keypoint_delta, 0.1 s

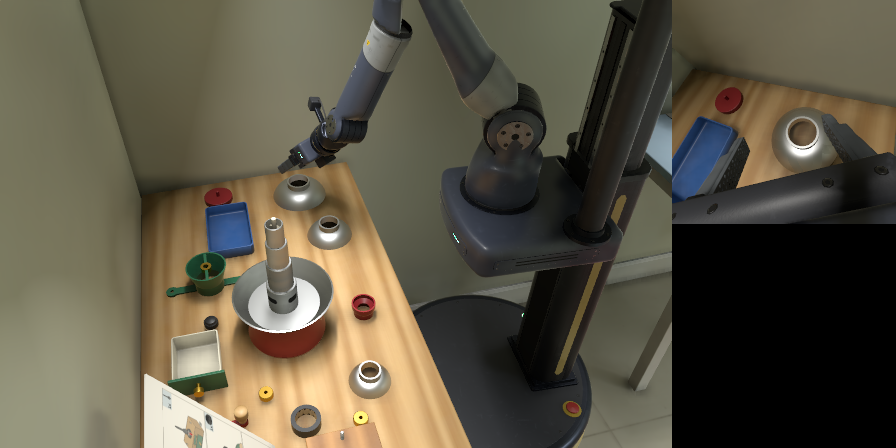R -110 811 1153, -51 71 49, 70 0 72, 86. Camera 942, -2 66 75, 100 3 0

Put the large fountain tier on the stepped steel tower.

R494535520500496513508495505
